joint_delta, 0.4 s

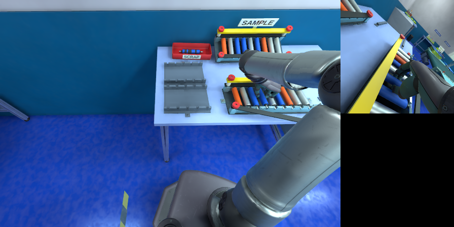R joints 9 28 21 98 -62 65 112, 560 -64 37, 2 -13 -99, 35 -93 13, 18, tips 15 31 124, 24 64 125, 6 64 125, -10 42 56, -22 42 51. Torso joints 507. Base. Camera 7 178 573, 50 18 -85, 34 -94 0

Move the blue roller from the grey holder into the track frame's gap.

R501492496519488476528485t502519494i499489497m500491496r500500500l501500500 B500500500
